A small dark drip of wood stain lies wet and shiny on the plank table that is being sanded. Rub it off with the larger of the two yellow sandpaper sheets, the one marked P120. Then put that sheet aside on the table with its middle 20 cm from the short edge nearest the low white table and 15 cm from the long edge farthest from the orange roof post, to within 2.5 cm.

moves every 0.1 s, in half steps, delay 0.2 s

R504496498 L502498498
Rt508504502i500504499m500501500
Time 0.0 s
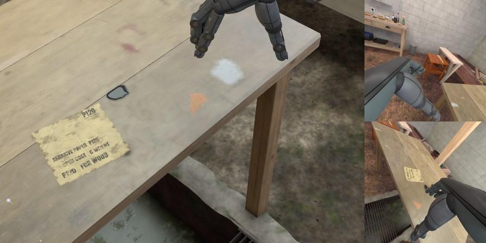C548 R517637410500600500401500514114t518487647i525624648m505625649r485625645l467623622e616563449 L424624231435562543558504581114t518513647i525376648m505376649r485375645l467377622e525659208

Rt544531501i502518492m500511498r500505499l500501500
R502498500t568567484i504534480m500527495r498514495l497505497
R502498500t558596460i506539471m500540486r496534483l492512492
Rt510600445i505527477m501542476r495538476l488519484
Rt477571458m501523484r497522485l489519481
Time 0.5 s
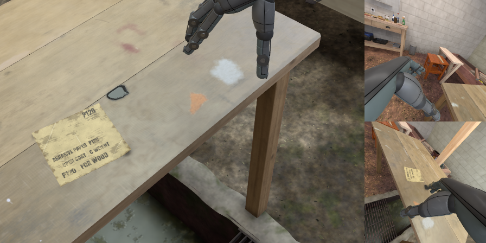C548 R517637410500600500401500514085t590552631i529655631m505654643r483643638l463628619e616563449 L424624231435562543558504581114t518513647i525376648m505376649r485375645l467377622e525659208

Rt478533480i501506494m500512489r498511489l494511488
Rt487510494i500504495m500506494r499506493l498504494
Rt494503499i500504496
R500502496500500502500i500503496
R491508491503502506500t498501499i500501498
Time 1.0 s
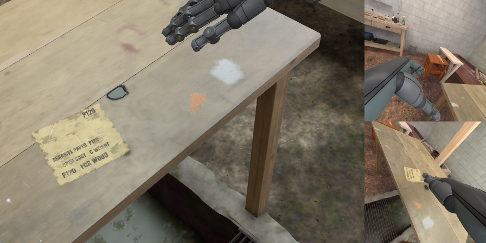C548 R517637410500600500401500514036t568622590i532670617m505682622r479671616l453645602e616563449 L424624231435562543558504581114t518513647i525376648m505376649r485375645l467377622e525659208

R483518486503502510500t499501499i500502497r500501500
R474526480503504512500t500501499i501503497
R470532477503504514500
R466536475503504514500
R461538474503506516500i500501499
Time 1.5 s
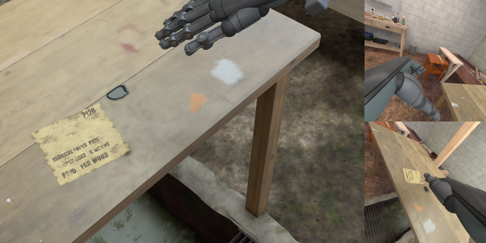C548 R513642407494600501401494516036t567623589i532671615m505682622r479673616l453646601e616588447 L424624231435562543558504581114t518513647i525376648m505376649r485375645l467377622e525659208

R457542472503506516500i499500500
R455544470504506518500
R453546468506506518500i500500499
R449548467506506518500i501500500
R444552465506506520500i500499501
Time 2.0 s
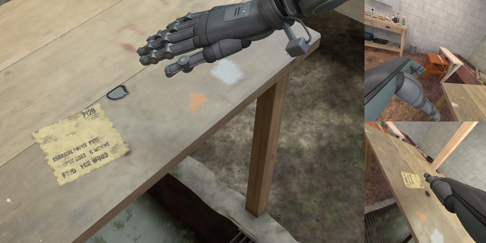C548 R503651402483598504403482519036t566624589i531671615m505682622r479673616l453646601e612626433 L424624231435562543558504581114t518513647i525376648m505376649r485375645l467377622e525659208

R438556464506506520500i500499501
R434562462506508522500
R430566460506508522500
R424572457506508522500
R419576453506508524500
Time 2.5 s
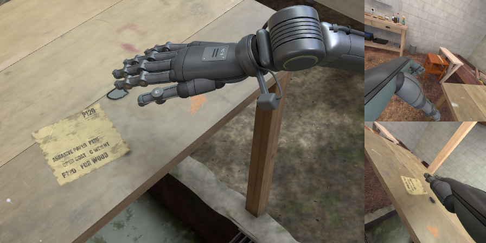C548 R489663395470595509408468523035t566624589i532671615m505682622r479673616l453646601e606656404 L424624231435562543558504581114t518513647i525376648m505376649r485375645l467377622e525659208

R417580454506506522500
R419582455506506520500
R428576463503504516500
R443568469503504512500
R460552478503502510500
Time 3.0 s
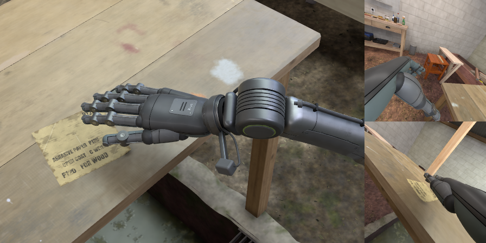C548 R472680386458590513414456526035t566624589i532671615m505682622r479673616l453646601e598671373 L424624231435562543558504581114t518513647i525376648m505376649r485375645l467377622e525659208

R475536486
R487520493
hold
hold
hold
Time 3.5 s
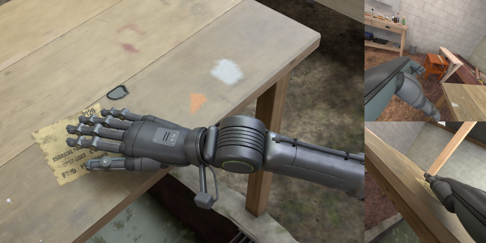C548 R466688383454588515416452526035t566624589i532671615m505682622r479673616l453646601e596673364 L424624231435562543558504581114t518513647i525376648m505376649r485375645l467377622e525659208

hold
hold
R502496500
hold
hold
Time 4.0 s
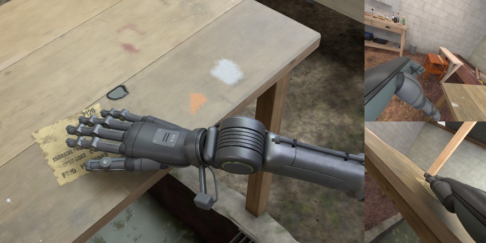C548 R466688383454588515416452526035t566624589i532671615m505682622r479673616l453646601e596673364 L424624231435562543558504581114t518513647i525376648m505376649r485375645l467377622e525659208

R502496500
hold
hold
hold
R502500500
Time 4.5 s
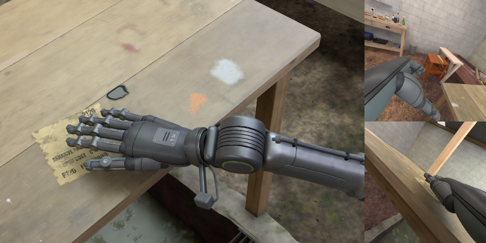C548 R466687383454588515416452526035t566624589i532671615m505682622r479673616l453646601e596673365 L424624231435562543558504581114t518513647i525376648m505376649r485375645l467377622e525659208

R504508500498500496500
R506518499497500492500
R506526497495500488500
R506530497495500486500
R506528497497500488500
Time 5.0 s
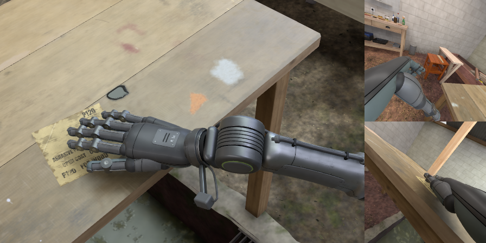C548 R467690383457589514415455527035t566624589i532671615m505682622r479673616l453646601e595673365 L424624231435562543558504581114t518513647i525376648m505376649r485375645l467377622e525659208

R506522501
R507516507500502496500
R508514521500506498500
R510512543498510498500
R516510567498514496500i499498502m499497503r499498501
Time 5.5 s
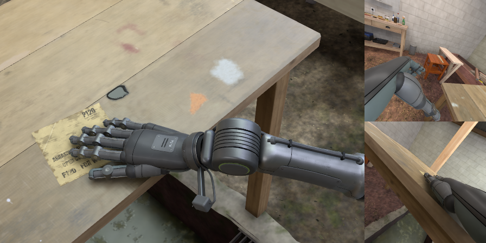C548 R467694383461591513413459528037t566624589i532672613m506684619r480674615l453646601e595672365 L424624230435562543558504581114t518513647i525376648m505376649r485375645l467377622e525659208

R524508584498518496500i499497503r499498502
R533508595498522496500i499497504m499496504r499497503
R543510596498524496500i499497504m499496505 L502498500
R553510595498524496500i499496505r498497504
R563508589497524494500m499495506r498497504
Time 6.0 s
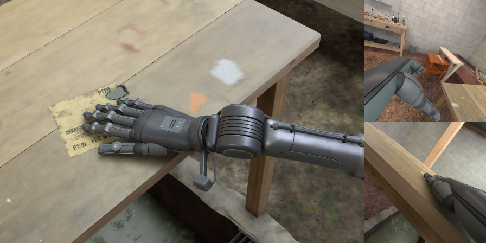C548 R472694400462591517417458538037t566624589i533672613m506684619r480674614l453646601e599669377 L424624231435562543558504581114t518513647i525376648m505376649r485375645l467377622e525659208

R572508586497524494500r498496504
R576508581497524494500i498495505m498494506r498496504
R580510579497526494500i498496505m498495506
R580512579495526494500i498496505m498495506
R578512579495526494500
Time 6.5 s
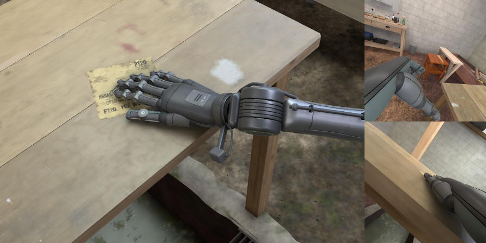C548 R485694417465591523424458549036t566624589i533671614m506683620r479673615l453646601e610665388 L424624230435562543558504581114t518513647i525376648m505376649r485375645l467377622e525659208

R578510579495526494500i498495505m498494506r498497504
R571510574495526494500i497495505m498494507
R560512559493522495500i497495505
R540512538m497494506r499497503
R515512513493508495500
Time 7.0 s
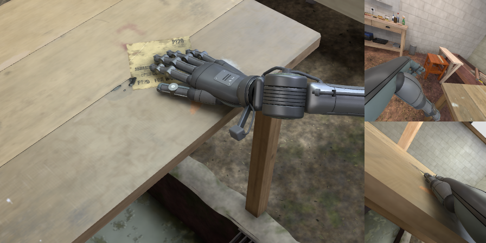C548 R499694432468590528432457560035t566624589i533671615m506683621r478672616l453646601e620658397 L424624230435562543558504581114t518513647i525376648m505376649r485375645l467377622e525659208

R491512487493500495500
R464512459493492495500i497496505
R444510437493484495500r502497503
R428510422495478494500m502494507
R422508415495476492500i503495506m503494507r504497503
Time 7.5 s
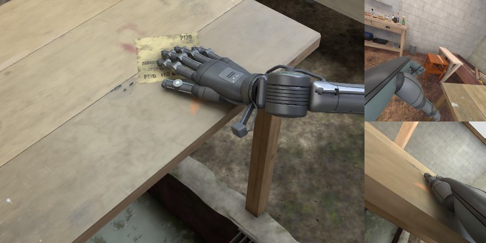C548 R497694429468590528431457559036t566624589i528671615m501683620r475672616l453646601e618660394 L424624231435562543558505581114t518513647i525376648m505376649r485375645l467377622e525659208

R422508417495474492500r505498503
R426508423495476492500i504495506m504494507r506498503
R444508441495480494500m505494507r505498503 L500498502
R462508457495486494500i504495505m505494507r504498503
R480508476i504495505m505494507
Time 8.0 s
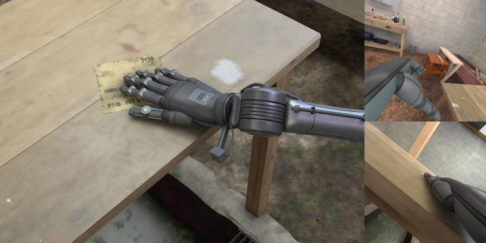C548 R481694413464590523424457548035t566624589i530671615m503682621r479672616l453646601e606667384 L424624230435562543558504581114t518513647i525376648m505376649r485375645l467377622e525659208

R491510489495494492500
Ri504496504m504495505
R500510498m504496504r501498501
hold
Rm504495505r500498501
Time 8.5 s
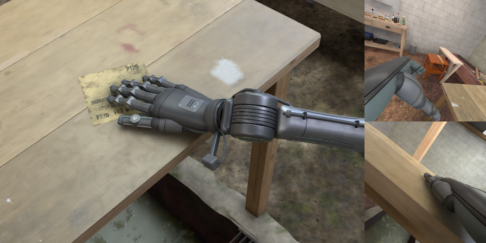C548 R478694410463590522422457546035t566624589i531670616m505682622r481672617l453646601e604667382 L424624231435562543558504581114t518513647i525376648m505376649r485375645l467377622e525659208

Ri503496504r499498502
R510508503497498492500
R521508510497500492500r498499502
R544508524497506492500
R570506538497514492500i501496504m501495505r497499502
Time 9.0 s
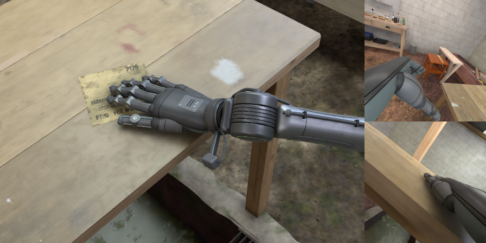C548 R479694410463590521422457546035t566624589i534670615m507682621r481672616l453646601e605667383 L424624231435562543558504581114t518513647i525376648m505376649r485375645l467377622e525659208

R591506552495520494500i498496504 L504498500
R600508559495522494500i497497504m497496505r498499501
R602508563495524494500i496497504m496496505
R600508561495526494500i495497503m496496505
R600508563495528494500m495495505
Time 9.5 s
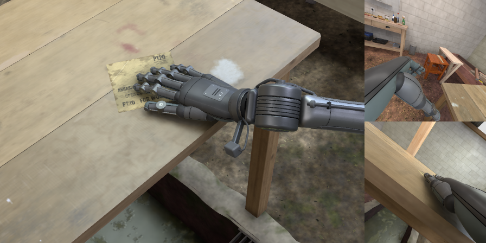C548 R495694420467591525427458554035t566624589i535670615m509683621r479672616l453646601e618663390 L424624231435562543558504581114t518513647i525376648m505376649r485375645l467377622e525659208

R598508563496528496500i496497503
R594508559496528496500i496497504m494495505
R585508554496526496500
R568508544495522494500m495495506r500498501
R551506531495516494500
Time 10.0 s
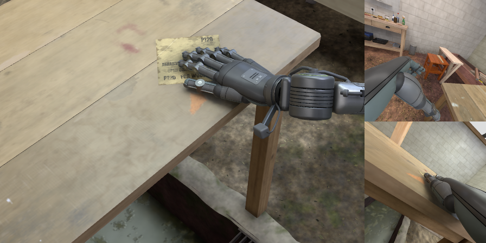C548 R514693432471591530437459566035t566624589i532670615m506682621r478672616l453646601e633655397 L424624230435562543558504581114t518513647i525376648m505376649r485375645l467377622e525659208

R532506519496512496500
R519508510496508496500i498497503m496495506r500499501
hold
Rm496496505r501500501
Rm496497504
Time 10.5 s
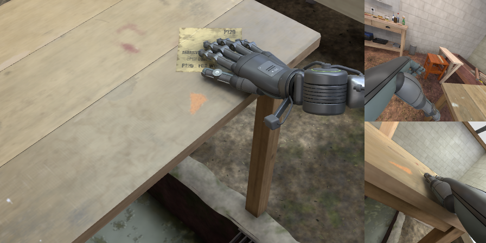C548 R520693436474591532441459570035t566624589i531670615m505683621r478672616l453646601e636652399 L424624230435562543558504581114t518513647i525376648m505376649r485375645l467377622e525659208

Rm496496505
Rm496495505
R502496500500500500500i499498503m496496504
R504490502496502498500m497496504
R506476501m498495504 L502498500
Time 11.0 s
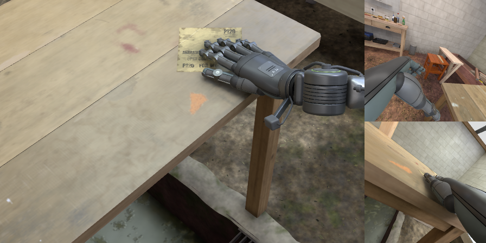C548 R520693437474591532441458569035t566624589i531670616m504683621r479672616l453646601e637652399 L424624230435562543558504581114t518513647i525376648m505376649r485375645l467377622e525659208

R506448497494504499500i500498502m499496503r500500499
R509418491498502500500i501501499m500498501r500501499
R514394483502502502500i502502497m502503497
R523386472506500503500m503504497
R532394459509500507500m502503497
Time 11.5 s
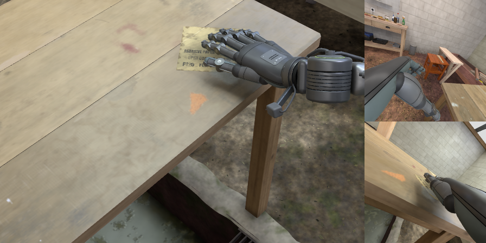C548 R522682436474591531442460571033t566624589i531670617m503679624r479673616l453646601e638646406 L424624231435562543558504581114t518513647i525376648m505376649r485375645l467377622e525659208

R537410450511500509500i500501499m501502499
R538438454509500507500
R529464463507500505500
R518484478m500501498
hold
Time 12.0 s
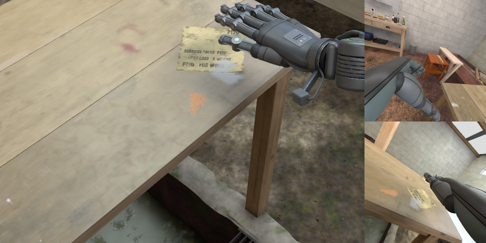C548 R528665428470588537444453568036t566624589i532671615m505683621r479673616l453646601e644643407 L424624231435562543558504581114t518513647i525376648m505376649r485375645l467377622e525659208

hold
Rm500502498
Rm500503497
Rm500502497
Rm500502497
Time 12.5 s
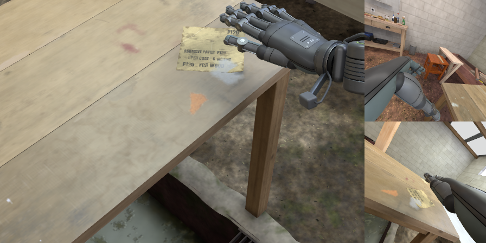C548 R529665427470588537445452568035t566624589i532671615m505682622r479673616l453646601e644643406 L424624231435562543558504581114t518513647i525376648m505376649r485375645l467377622e525659208

Rm501500500
hold
Rm500499501
hold
R502498496
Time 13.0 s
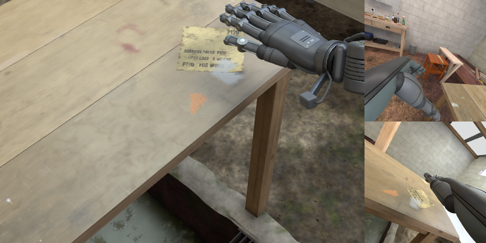C548 R529665427470588537445452568035t566624589i532671615m505683621r479673616l453646601e644643406 L424624231435562543558504581114t518513647i525376648m505376649r485375645l467377622e525659208

hold
hold
hold
hold
hold
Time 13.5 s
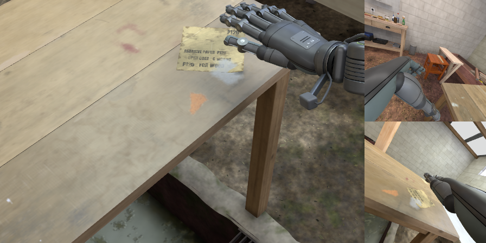C548 R529665426470588537445452568035t566624589i532671615m505683621r479673616l453646601e644644405 L424624231435562543558504581114t518513647i525376648m505376649r485375645l467377622e525659208

hold
hold
hold
hold
hold
